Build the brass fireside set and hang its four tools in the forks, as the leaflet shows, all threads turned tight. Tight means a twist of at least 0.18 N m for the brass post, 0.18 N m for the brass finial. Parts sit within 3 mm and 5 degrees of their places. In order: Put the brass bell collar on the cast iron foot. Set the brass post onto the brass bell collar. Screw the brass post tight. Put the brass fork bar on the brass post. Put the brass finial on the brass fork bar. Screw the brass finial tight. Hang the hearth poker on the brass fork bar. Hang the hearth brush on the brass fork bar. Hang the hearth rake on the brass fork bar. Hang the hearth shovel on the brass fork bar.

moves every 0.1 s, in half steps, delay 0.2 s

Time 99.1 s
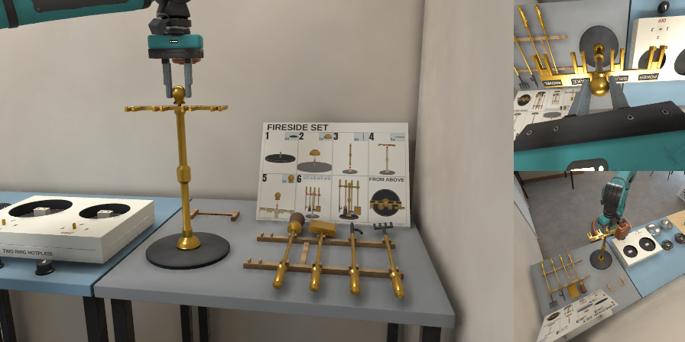C514 R457522497500600500402500522031

R498498499501630498500
R498498499500630500500
R498498499498630499500
R498498499498630499500
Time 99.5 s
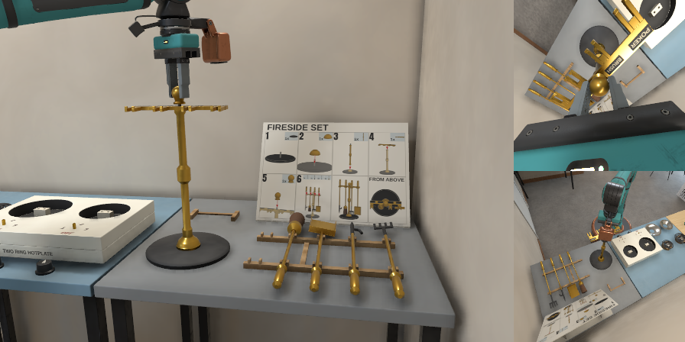C514 R457522497500600500448500585031

R498498499498630499500
R498498499500630500500
R498498499500630500500
R498498499498630499500
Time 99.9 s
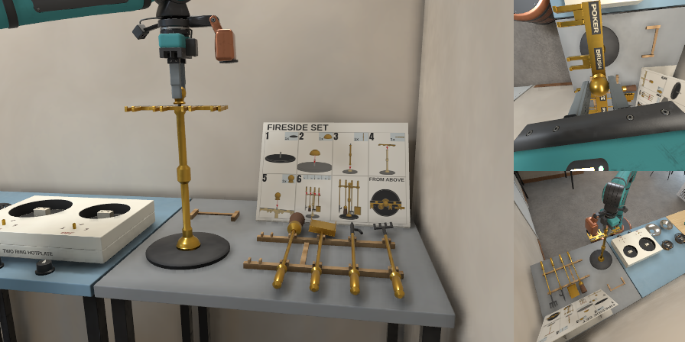C514 R457522497500600500525500597031

R498498499498630499500
R498498499500630500500
R498498499500630500500
R498498499500630500500
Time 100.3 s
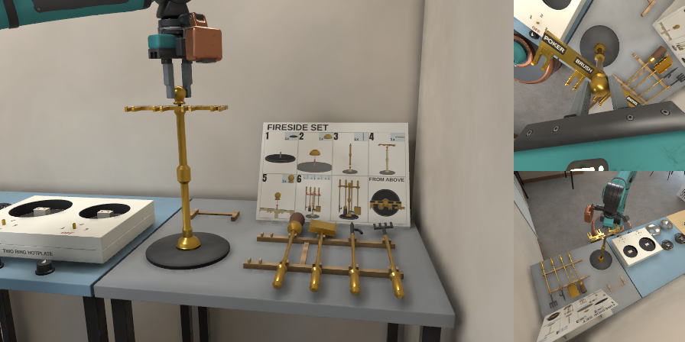C514 R457522497500600499587500550031

R498496499500630500500
R498496499500630500500
R498496499500624500500
R498496499500586500500
